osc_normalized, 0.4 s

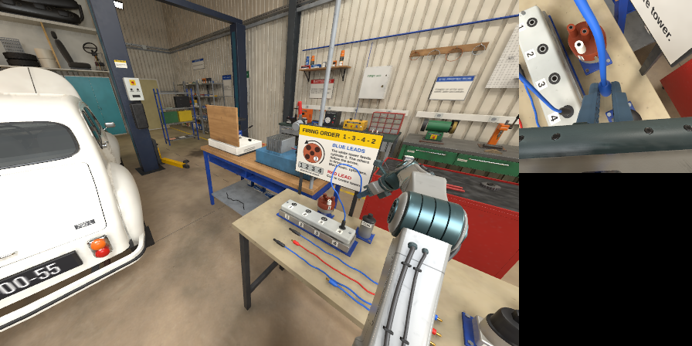R 670 -346 222, 57 24 -78, 39 -92 0, 14. Base. Camera 15 146 656, 90 -3 -43, -4 -100 0

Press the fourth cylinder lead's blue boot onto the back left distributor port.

[0.608, 0.409, -0.030, 0.055, -0.097, -0.015, 0.99, 0.000, 0.000, 0.000]
